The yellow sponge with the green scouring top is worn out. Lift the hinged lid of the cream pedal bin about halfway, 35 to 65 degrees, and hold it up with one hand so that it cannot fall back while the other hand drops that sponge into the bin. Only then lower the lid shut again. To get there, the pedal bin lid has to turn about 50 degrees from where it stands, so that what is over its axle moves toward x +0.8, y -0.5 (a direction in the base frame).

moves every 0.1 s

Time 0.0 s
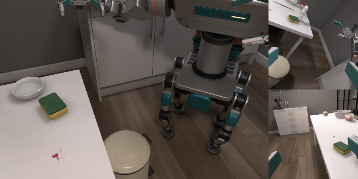C541 R448591468527513404405488472144e480635575 L576575409408536518501458591144e684616371

L500500500500500500460
R498501495501499500500 L494505498499500500460
R496502488502498501500 L485513495497501500460
R493504480503497502500 L473525492495502500461
R490506473505496503500 L464534489494503500500
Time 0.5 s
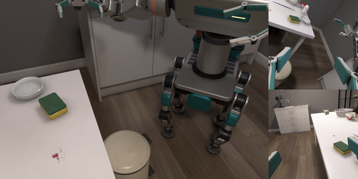C541 R447592464529515405406487469144e477633575 L571580408409537518503461592101e683618371

R489508468507495504500 L458543489492503501500
R487509464510494505495 L456549489491503502500
R486511463512494505500 L456554490491503502500
R486511462513494506496 L458557492491503503500
R486512463514495506500 L460560494491504503500
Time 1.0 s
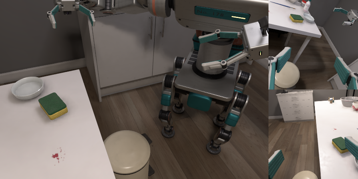C541 R442596450536531412410487459135e462619568 L554600404409536518508472596101e676629374

R487513463514495506496 L463562497490504504500
R487514464515495506500 L467564498491503504500
R487515464515495506495 L470566500491503505500
R486516464515496506500 L474567502492503506500
R486517464514496506495 L477569504493503506500
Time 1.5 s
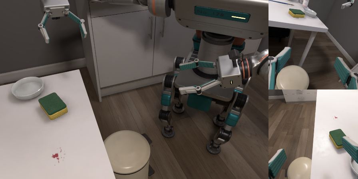C541 R436602435539551423414489450122e448600557 L541626403407532519515485598101e675644384

R486519463514497506500 L480569506493502506500
R485521462514496506494 L483570507494501506500
R485522461513496506500 L487570507495501507500
R485523461512496505500 L490571508497500507500
R485523461510496504500 L493571509498499507500
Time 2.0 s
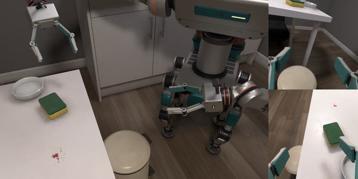C541 R430610420539567437418493442115e441578539 L534654406405525519518493598101e678656398

R485523460508497504500 L495571510499498507500
R486523461507497503500e496477444 L497569509501498507500e506512520
R487522463506497502497 L499568508503497507500e505513523
R487520467505497500500 L502567505506494506500e502521538
R487519470504497500500 L503569504509492505500e497532561
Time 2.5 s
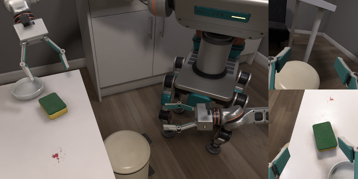C541 R425619405541573446422498438112e439568517 L533681409402515516515491598101e681663409

R488516473503498500500 L503566502512489504500e492534573
R489514476502498499500 L502559500515487502500
R492510482 L500548498516485499500
R495506489 L498537496517484496500
L493527496515484494500e497500496
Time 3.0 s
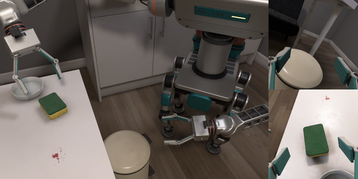C541 R421624397543574449423500436112e440568501 L533702409401513501497470595101e677673432

L491517497513484493500e498488459
L491512497510485492500
L493511498508485490500
L495513499507485487500e477473433
L494517504505485483500e470481455
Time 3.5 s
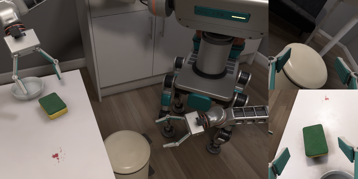C541 R421624397543574448423500436112e440568501 L529707408405525482473459587101e673667412

L493518509503486480500e465491475
L492519516501488478500e462499492
L491519521500489477500e460504503
L492520525499492476500
L493521529498494476500
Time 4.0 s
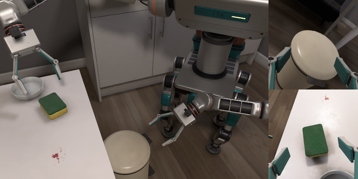C541 R421624397543574448423500436112e440568501 L526714415420551468449470581101e658666408

L495522531497497475500
L496524534497499475500
L497524535497501476500
L498524535498503478500
L499522532498504480500
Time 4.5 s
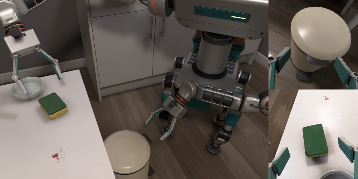C541 R421624397543574448423500436112e440568501 L524724429441573466443492582101e642669418

L500519528499504483500
L500513520499504488500
L500508512500502493500
hold
hold
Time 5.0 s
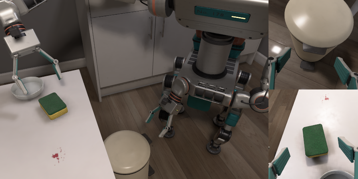C541 R421624397543574448423500436112e440568501 L524728435450580467445500584101e635669424

hold
R501502499500499500492 L500502499500500500497
R503511495 L496511498
R506523489500499500482 L490521496500501500495
R510533484501499500500 L484530493
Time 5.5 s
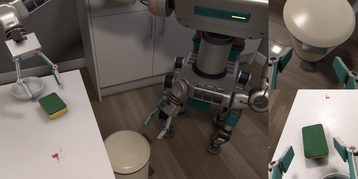C541 R422628395543574449424500435094e440569499 L523732435450580467446500584095e634669424

R513537482501499500496 L481532490
R513533483 L482529490
R512526487 L486522491
R507516492 L491514495
R504508496
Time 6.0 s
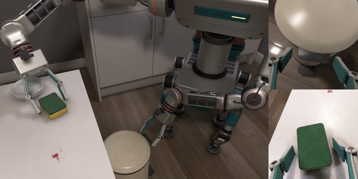C541 R426639390544575450424501435089e440573494 L517742432450580467446500584095e626667425

hold
R500501500499500500463 L500501500501500500475
hold
hold
hold
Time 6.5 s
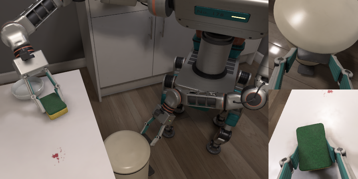C541 R426639389544574449424500435054e440574494 L517743432449580468446500584075e626667425

hold
hold
R501499501 L500499499
R505491505501501501500 L500497499
R510481512501502502500 L500492499
R517470522502503502500 L500484499499500501500
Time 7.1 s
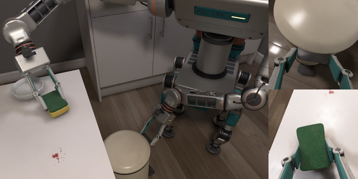C541 R428636392542575449423500436053e440572496 L516741432450581468446500584075e626667425

R524464533502504503500 L499476499
R531467543504504502500e498486563 L498468498499500502500
R536473550504504502500e499495566 L496461497499500502500e504500496
R540482555505504501500e501507566 L493453495498500502500e501496490
R542492558506503501500e504517564 L489447492498500503500
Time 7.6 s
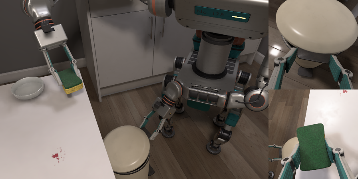C541 R441625409536579450419500441053e439567521 L515727430448579467446500584076e628666423

R544502558506503500500e505530560 L484444489498500503500
R545510558506502499500 L479443487498500503500
R544519556505503498500 L474444484
R543526553504503497500 L471447482498500503500
R540535550503504496500 L469451480e474481489
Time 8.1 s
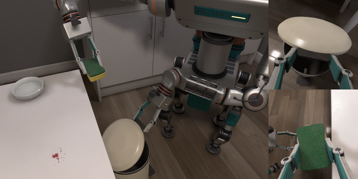C541 R459630432535581453417504445053e442584544 L506705424446577466447500585075e622662419

R537542547503504495500 L468457480498500503500e471474480
R532549543502505495500 L471464481e472469475
R526552538502506495500 L475471483e475469474
R521550531501507495500 L481480487499500502500e482476482
R516544524501506496500 L487486491e488484489
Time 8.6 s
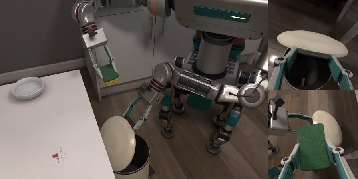C541 R470650447536579451413511452053e453607561 L495693418444575465447500585075e611651411

R510530515500504497500 L493492495
hold
L500497499
hold
R500500500501500500500
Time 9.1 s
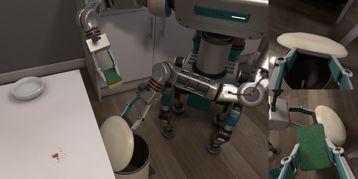C541 R472655450537579450412512454053e458613566 L493692417444575465447500585075e609649409

hold
hold
hold
R504513505500502499500
R507527509500504498500
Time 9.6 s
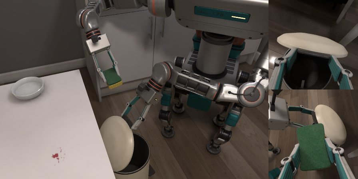C541 R472657451537579451412513455053e457612566 L493692417444575465447500585075e609649409

R512544513500506496500
R514555513500508495500
R515562511500509494500
R516567508500511494500
R516568503499511494500
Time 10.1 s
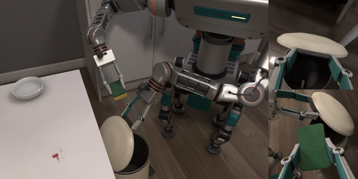C541 R478680455536576446408520466053e467621572 L493692417444575465447500585075e609649409

R517569497499512494500
R515568489499512495500
R514566481499512495500e525547486
R512563472500512495500e525551477
R511560465500512496500e526554470
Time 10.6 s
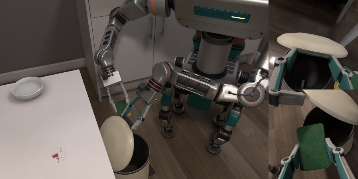C541 R483707448533572440406527481053e477638570 L493692417444575465447500585075e609649409

R509556458501512496500
R507553456501512497500
R505546456501511498500
R504539460501509499500
R503531467501507499500
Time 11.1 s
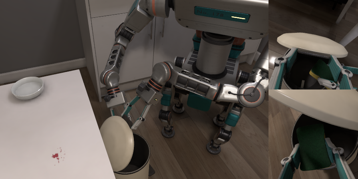C541 R486726433528572436405531494053e486657554 L493692417444575465447500585075e609649409

R501523475501506499500
R500514485
R500507493500502500531
hold
hold
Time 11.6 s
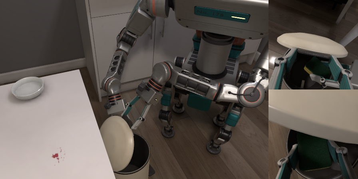C541 R486732426525572435405532499064e489662548 L493692417444575465447500585075e609649409

hold
hold
hold
hold
hold
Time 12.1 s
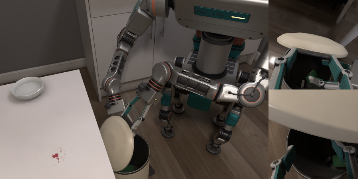C541 R486732426525572435405532499085e489662548 L493692417444575465447500585075e609649409

hold
hold
hold
R500490510500498501500
R499481520500496501500
R498469532500493502500
